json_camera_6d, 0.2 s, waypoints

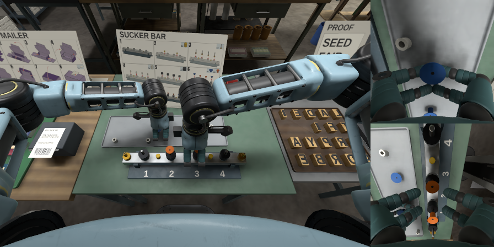R 24 78 472, 0 54 84, 0 84 -54, 35, tips 19 -26 110, 19 25 110, -19 25 110, -19 -25 110. L -91 34 631, 0 54 84, 0 -84 54, 10, tips 19 13 109, 19 -13 108, -19 -7 105, -19 7 105. Base. Head 0 57. Camera 561, 0 -54 -84
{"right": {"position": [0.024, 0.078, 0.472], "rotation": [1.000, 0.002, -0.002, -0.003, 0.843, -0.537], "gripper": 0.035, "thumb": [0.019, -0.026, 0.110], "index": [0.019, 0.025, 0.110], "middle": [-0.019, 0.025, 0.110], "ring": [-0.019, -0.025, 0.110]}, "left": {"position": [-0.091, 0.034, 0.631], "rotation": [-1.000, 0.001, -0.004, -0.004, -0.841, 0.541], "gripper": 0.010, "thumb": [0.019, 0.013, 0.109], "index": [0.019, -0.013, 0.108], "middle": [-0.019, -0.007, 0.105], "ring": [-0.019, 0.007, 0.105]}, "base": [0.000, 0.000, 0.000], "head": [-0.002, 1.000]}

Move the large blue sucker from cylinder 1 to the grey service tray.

{"right": {"position": [0.024, 0.078, 0.472], "rotation": [1.000, 0.002, -0.002, -0.003, 0.843, -0.538], "gripper": 0.035, "thumb": [0.019, -0.026, 0.110], "index": [0.019, 0.025, 0.110], "middle": [-0.019, 0.025, 0.110], "ring": [-0.019, -0.025, 0.110]}, "left": {"position": [-0.091, 0.042, 0.642], "rotation": [-1.000, 0.003, -0.002, -0.004, -0.844, 0.537], "gripper": 0.000, "thumb": [0.019, 0.009, 0.106], "index": [0.019, -0.006, 0.103], "middle": [-0.019, -0.006, 0.104], "ring": [-0.019, 0.007, 0.104]}, "base": [0.000, 0.000, 0.000], "head": [-0.004, 1.000]}
